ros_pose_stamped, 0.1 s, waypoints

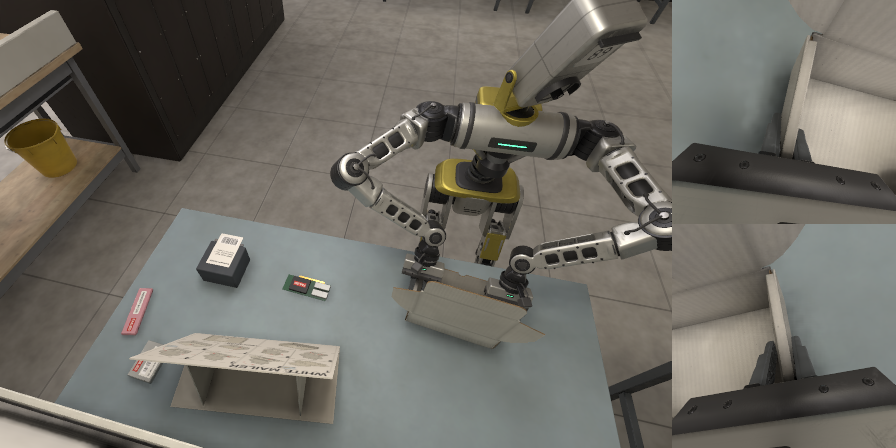R 427 -178 29, 52 -5 -85, -12 -99 -1, 22. L 453 54 22, 45 -6 -89, -12 -99 0, 10. Base. Camera 939 -298 1008, -59 -14 -79, -21 98 -1
right_pose: {position: {x: 0.4265, y: -0.1780, z: 0.0288}, orientation: {x: 0.961, y: -0.062, z: 0.271, w: 0.010}}
right_gripper: {position: 0.0221}
left_pose: {position: {x: 0.4528, y: 0.0540, z: 0.0222}, orientation: {x: 0.970, y: -0.058, z: 0.234, w: 0.017}}
left_gripper: {position: 0.0099}
base: {forward: 0.0000, left: 0.0000, turn_left: 0.000}

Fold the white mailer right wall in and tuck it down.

right_pose: {position: {x: 0.4302, y: -0.1783, z: 0.0258}, orientation: {x: 0.961, y: -0.061, z: 0.268, w: 0.008}}
right_gripper: {position: 0.0078}
left_pose: {position: {x: 0.4569, y: 0.0534, z: 0.0195}, orientation: {x: 0.970, y: -0.058, z: 0.236, w: 0.015}}
left_gripper: {position: 0.0089}
